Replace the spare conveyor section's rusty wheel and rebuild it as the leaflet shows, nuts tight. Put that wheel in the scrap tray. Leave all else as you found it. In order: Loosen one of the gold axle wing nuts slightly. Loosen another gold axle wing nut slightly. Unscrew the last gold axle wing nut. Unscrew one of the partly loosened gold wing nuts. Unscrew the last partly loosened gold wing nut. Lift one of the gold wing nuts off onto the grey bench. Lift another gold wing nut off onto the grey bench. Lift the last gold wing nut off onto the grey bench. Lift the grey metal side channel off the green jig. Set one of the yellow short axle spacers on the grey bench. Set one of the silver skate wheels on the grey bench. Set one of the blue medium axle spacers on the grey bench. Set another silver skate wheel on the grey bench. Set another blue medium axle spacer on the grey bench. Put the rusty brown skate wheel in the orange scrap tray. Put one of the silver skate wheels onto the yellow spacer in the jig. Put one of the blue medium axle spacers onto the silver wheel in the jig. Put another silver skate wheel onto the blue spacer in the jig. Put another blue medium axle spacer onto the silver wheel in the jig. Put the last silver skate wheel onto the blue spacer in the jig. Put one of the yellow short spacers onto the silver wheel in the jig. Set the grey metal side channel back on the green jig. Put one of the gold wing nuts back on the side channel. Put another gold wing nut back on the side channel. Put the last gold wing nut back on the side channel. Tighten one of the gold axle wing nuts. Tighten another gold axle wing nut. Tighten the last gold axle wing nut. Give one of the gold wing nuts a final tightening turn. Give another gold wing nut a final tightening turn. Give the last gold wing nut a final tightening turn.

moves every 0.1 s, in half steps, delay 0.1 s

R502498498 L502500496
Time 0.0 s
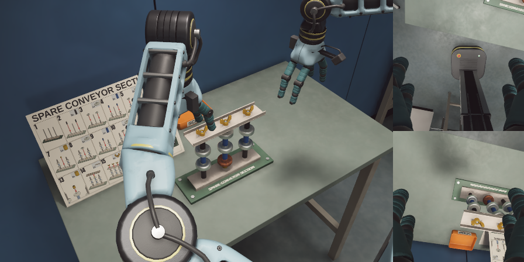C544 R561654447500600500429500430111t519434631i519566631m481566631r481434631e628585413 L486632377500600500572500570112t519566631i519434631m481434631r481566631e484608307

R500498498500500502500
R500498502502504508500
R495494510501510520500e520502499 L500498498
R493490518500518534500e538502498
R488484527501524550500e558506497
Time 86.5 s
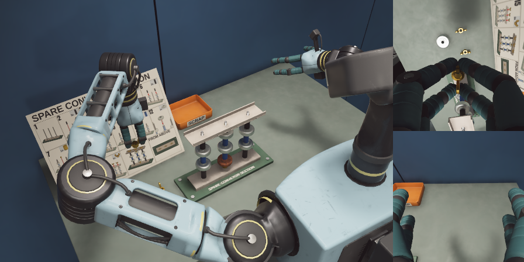C544 R566672504452544576585500553111t519434631i519566631m481566631r481434631e660672436 L448675419501600501471499596000t518506631i519492631m481492631r481507631e448631344

L406536455500574502500
L426564464500574502500
L451594477500572502500
L473612486500570502500
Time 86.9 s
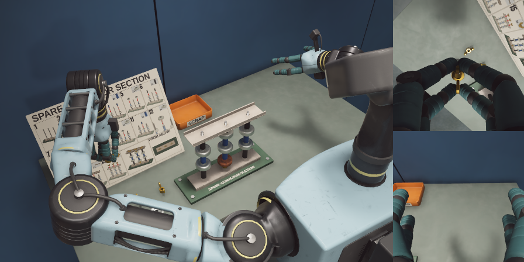C544 R566671504452544576585500553111t519434631i519566631m481566631r481434631e660672436 L432683412501600501516499599000t518506631i519492631m481492631r481507631e446635337

L486626493500570502500
L492630494500572502500
L494632494502572502500e496532506
L494630494502570500500
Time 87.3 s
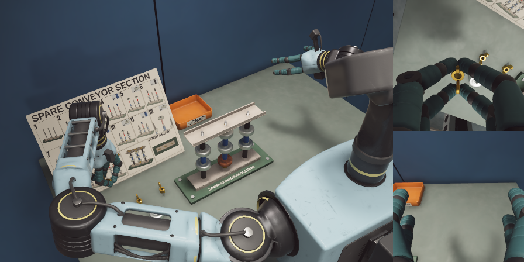C544 R566671504452544576585500553111t519434631i519566631m481566631r481434631e660672436 L429705411500600499556500583000t518506631i519492631m481492631r481507631e444643336

L494626496502564500500
L496618496502554500500i500516492r500485493
L498602498502536502500
L502582498
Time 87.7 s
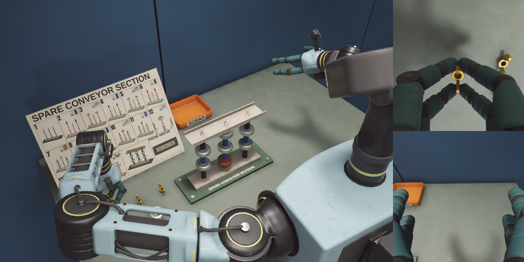C544 R566671504452544576585500553111t519434631i519566631m481566631r481434631e660672436 L428727410501600499582500557000t518506631i519492631m481492631r481507631e444648338

L502558498
L504536498
L502516498502500500500
hold
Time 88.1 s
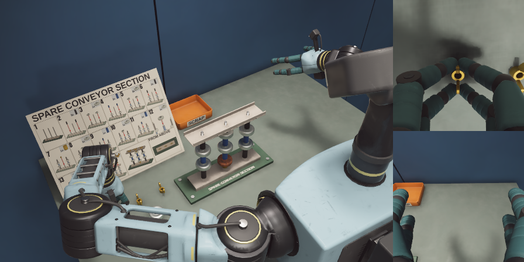C544 R566671504452544576585500553111t519434631i519566631m481566631r481434631e660672436 L428737410500600500585500553000t518506631i519492631m481492631r481507631e444652341

hold
L502500498
hold
hold
hold
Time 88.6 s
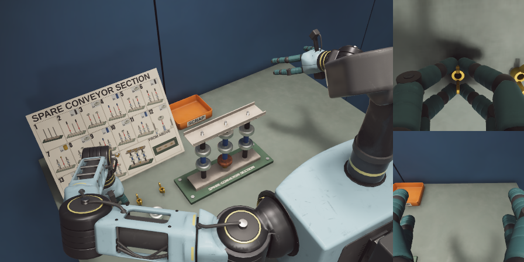C544 R566671504452544576585500553111t519434631i519566631m481566631r481434631e660672436 L428737410500600500585500553000t518506631i519492631m481492631r481507631e444653341

L502498498
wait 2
Lt500495498i500508497m500508497r500492497
Lt500499500i500501500m500500499r500499500
Lt500502500i500498500m500498500r500502500
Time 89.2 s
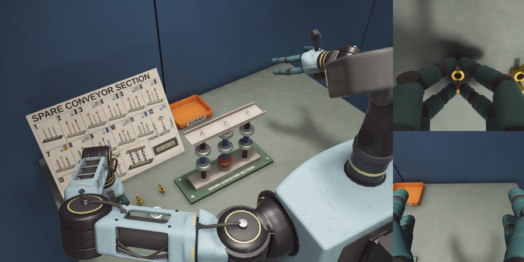C544 R566671504452544576585500553111t519434631i519566631m481566631r481434631e660672436 L428737410500600500585500553000t518507631i519492631m481492631r481507631e444652341

Lt500504500i500496500m500496500r500504500
Lt500508499i500493499m500493499r500508499
Lt500508500i500493500m500494500
Lt500505500i500497500m500496500r500505500
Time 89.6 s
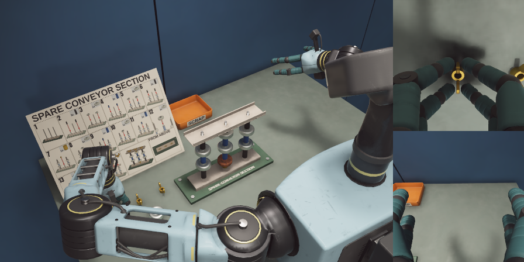C544 R566671504452544576585500553111t519434631i519566631m481566631r481434631e660672436 L428737410500600500585500553010t518513631i519486631m481487631r481512631e444652341

Lm500499500
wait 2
L502476498t500512500i500488500m500488500r500512500
L502450498500498500500t500524500i500476500m500476500r500524500
L506420500500488500500t500525500i500474500m500474500r500526500
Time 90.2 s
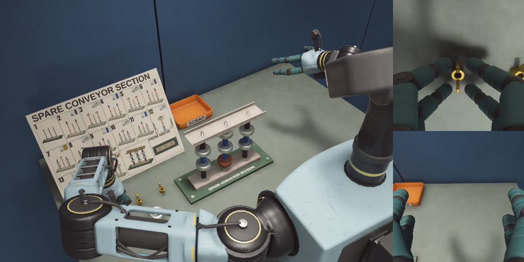C544 R566671504452544576585500553111t519434631i519566631m481566631r481434631e660672436 L428736410500600500585500553019t518518631i519483631m481483631r481517631e444652340

L510402503500474500500
L516386505500456500500e500464492
L520376507498442500500e502460496
L522372509498434498500e504460502
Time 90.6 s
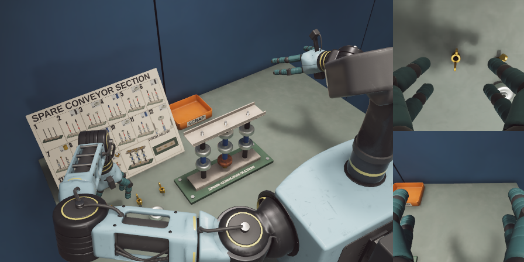C544 R566671504452544576585500553111t519434631i519566631m481566631r481434631e660672436 L429721411500600501577500564067t518542631i519459631m481459631r481542631e444648337

L524372509498432498500e506460504
L524372509498432498500
L527372512498434500500
L541382516498434500500
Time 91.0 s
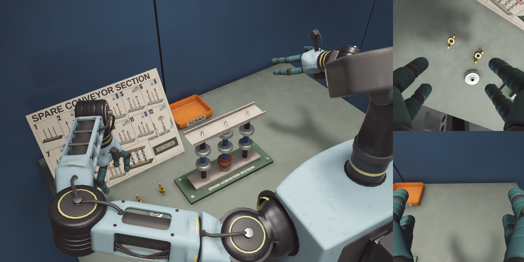C544 R566672504452544576585500553111t519434631i519566631m481566631r481434631e660672436 L433698413500600501546499589069t518543631i519457631m481457631r481543631e445641336

L559396525500434500500
L582424537500440500500
L600450546498450500500e519462553
L611474552498462498500e523466559
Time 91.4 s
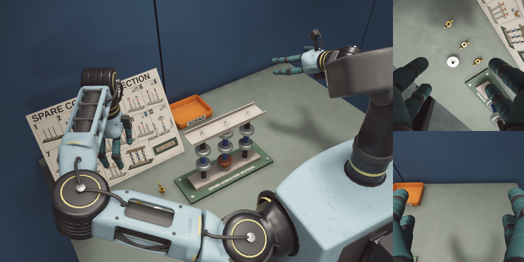C544 R566671504452544576585500553111t519434631i519566631m481566631r481434631e660672436 L442680417500600501508499600069t518543631i519457631m481457631r481543631e447634340

L615490555500468498500e524470564
L617496555500472498500e528476568
L617498553500472498500e532478570
L619500553500472500500e538480572
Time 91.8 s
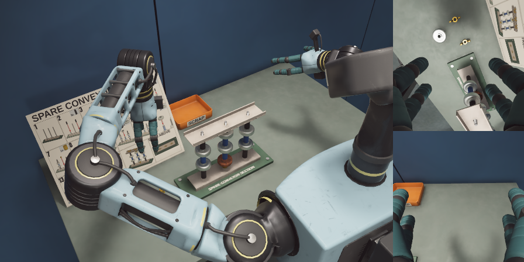C544 R566671504452544576585500553111t519434631i519566631m481566631r481434631e660672436 L462677427500600500486500599069t518543631i519457631m481457631r481543631e451628351

L619500555502472500500e544480575
L619500555502472498500e550482577
L617500555502472498500e558484577
L617500555502472498500
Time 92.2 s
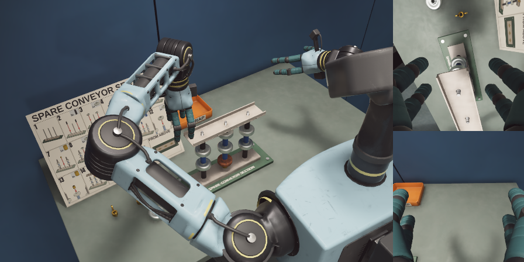C544 R566671504452544576585500553111t519434631i519566631m481566631r481434631e660672436 L483677437499600500469500595069t518543631i519457631m481457631r481543631e458624364

L615500553502474498500
L605502548502474498500
L590508541502476498500
L564526530
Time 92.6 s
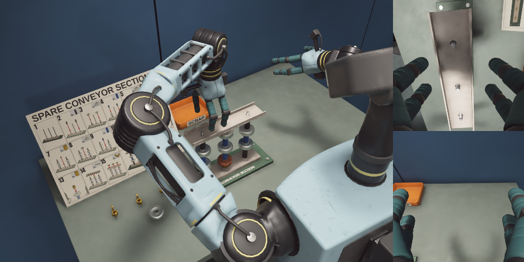C544 R567672504452544576585500553111t519434631i519566631m481566631r481434631e660672436 L503677446500600500453500588069t518543631i519457631m481457631r481543631e470622377

L539544516
L518556505
L504554500
L500536498
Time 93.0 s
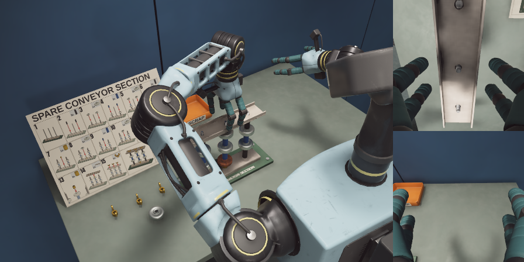C544 R567672504452544576585500553111t519434631i519566631m481566631r481434631e660672436 L512682451500600500447500585069t518543631i519457631m481457631r481543631e475625383

hold
L500504498500498500500
hold
hold
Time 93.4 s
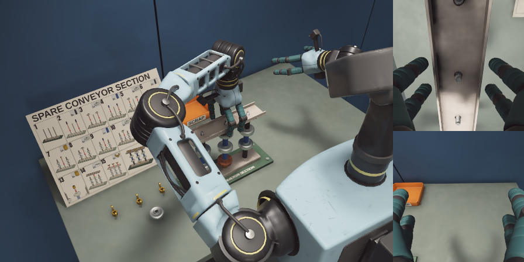C544 R567672504452544576585500553111t519434631i519566631m481566631r481434631e660672436 L512688451500600500447500585069t518543631i519457631m481457631r481543631e475627383

Lt500494500i500506500m500506500r500494500
L498498496t500488500i500512500m500512500r500488500
Lt500488500i500512500m500512500
Lt500497500i500505500m500506500r500495500
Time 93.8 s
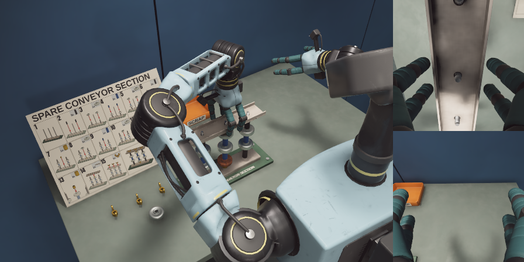C544 R567672504452544576585500553111t519434631i519566631m481566631r481434631e660672436 L512688451500600500447500585060t518538631i519461631m481461631r481539631e475627384

Lt500489497i500518496m500519496r500482496
Lt500478494i500534490m500534490r500467490
Lt500471490i500542483m500542483r500459483
Lt500474492i500540485m500540485r500462485
Lt500477493i500537486m500537486r500465487
Lt500479494i500535488m500535488r500468489
Lt500480495i500533489m500533489r500469490
Li500532490m500532490r500470491
Lt500481495i500531490r500471491
Lm500531490
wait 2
L498498496
L496496496
hold
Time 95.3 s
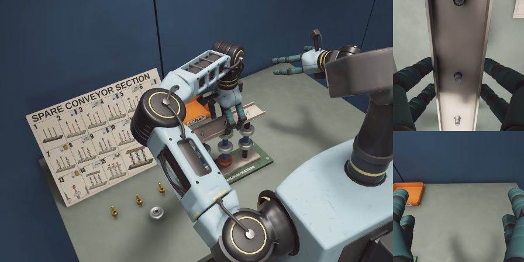C544 R567672504452544576585500553111t519434631i519566631m481566631r481434631e660672436 L512688451500600500447500585049t518532630i519467631m481467631r481532631e475627383

hold
hold
Rt500512500i500488500m500488500r500512500 L498490496
L498482496
Rt500511500i500489500m500489500r500511500 L498476496
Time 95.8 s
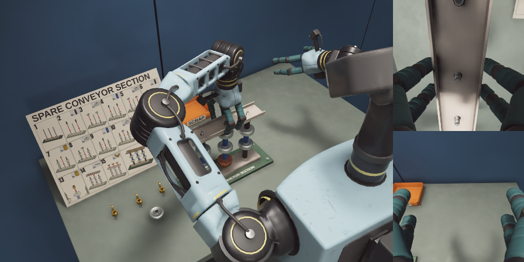C544 R567672504452544576585500553104t519440632i519561632m481561632r481439632e660672436 L512688451500600500447500585049t518532630i519467631m481466631r481532631e475627383

Rt500511499i500490499m500490499r500510499 L500472496
Rt500511500i500489500m500489500r500511500 L498464494
Rt500511500i500489500m500489500r500511500 L496456494
Rt500512500i500488500m500488500r500512500 L489454489
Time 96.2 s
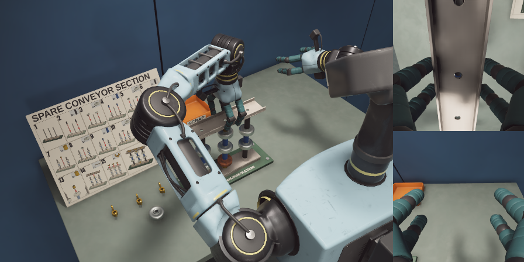C544 R566672504452544576585500553077t519454631i519548631m481548631r481452631e660672436 L511683451500600500447500585049t518532630i519467631m481467631r481532631e475625383

R496498494t500512500i500489500m500489500r500511500 L475456485
R481498479t500512500i500489500m500489500r500511500 L450466471
R460500460t500512500i500489500m500489500r500511500 L426480460
R436500436t500510500i500488500m500488500r500512500 L405490448e441496441
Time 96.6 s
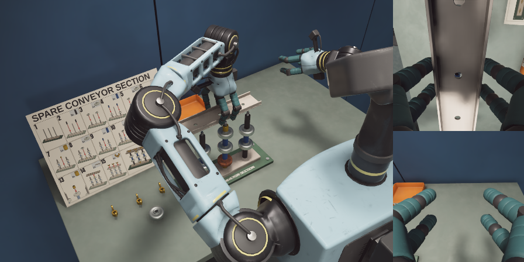C544 R566672503452544576585501553054t519467631i519537631m481537631r481463631e660673436 L508677449500600500447500585049t518532630i519467631m481467631r481532631e473623380

R417502417t500505500i500489500m500489500r500511500 L391492442e438500432
R405502408t500504500i500494500m500494500r500506500 L387492439e440504426
R403502404t500503499i500497499m500497499r500503499 L387492437e444512425
R403502404t500507498i500491497m500491497r500509497 L387492439e452514427
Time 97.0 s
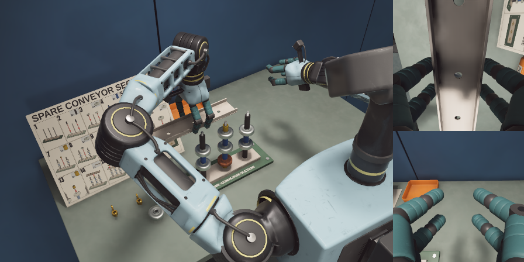C544 R553672491452544576585500553033t519476631i519525632m481525632r481475632e649679441 L490676440500600501447500585049t518532630i519467631m481467631r481532631e462623368

R403502404t500501500i500498500m500498500r500501500 L387492439e456516427
R403502404t500498500 L387492439e462518430
R403504404t500497501m500503501 L387492439e468518432
R403504404 L387494439e474520436
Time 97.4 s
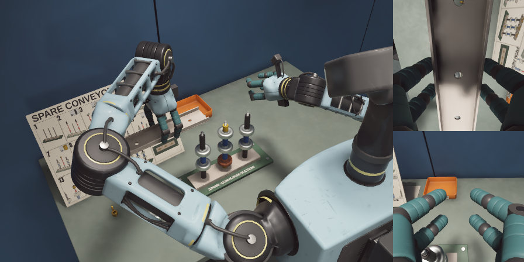C544 R533673473452544576585500553028t519478631i519522631m481522631r481478631e628685445 L467675428501600501447500585049t518532630i519467631m481467631r481532631e453625354

R405502406500500500500i500501500m500501500 L387492439e477520441
R415506413 L389492440e481522447
R428512426 L393492442e487516453
R451534445e444526469 L411492451t500482496
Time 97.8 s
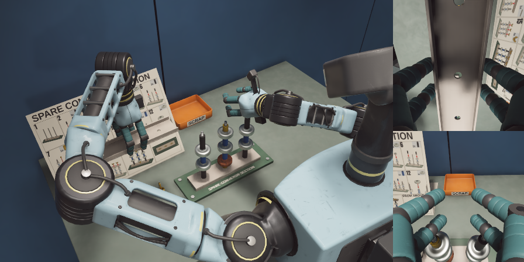C544 R516674457453544576585500553029t519477631i519523631m481523631r481477631e606687444 L447674418501600501447500585049t518532630i519467631m481467631r481532631e448629343

R472554466e474552456 L432492462
R491568483e501570446 L461494478
R500568494e513570445 L485494489
R504548498e514548461
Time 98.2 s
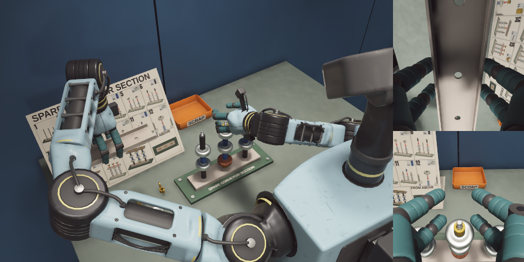C544 R511682451453544576585500553029t519477631i519523631m481523631r481477631e599694437 L435674412501600500447500585049t518532630i519467631m481467631r481532631e447631337

hold
hold
hold
hold
R504498498
